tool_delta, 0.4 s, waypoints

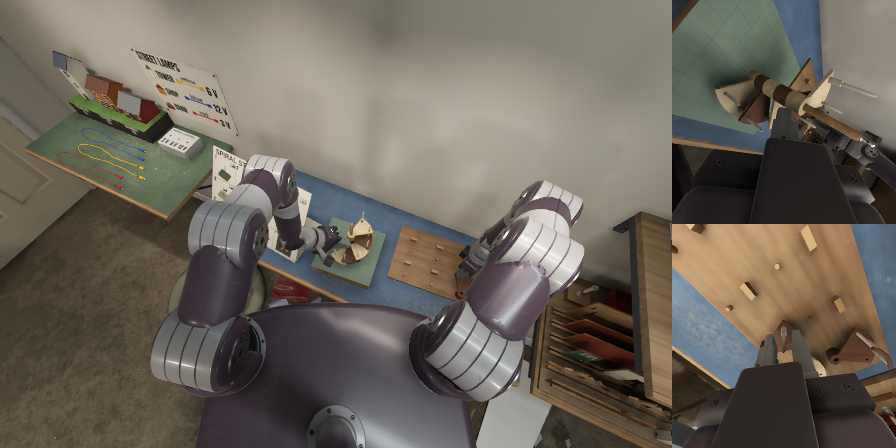R 434 923 347, -1 100 0, 72 1 69, 24. L 32 857 420, 70 67 24, 63 -74 23, 0. Base. Camera 1007, 0 87 50, 100 0 0

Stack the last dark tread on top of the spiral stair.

R500500517499500500500 L502502500500500500501
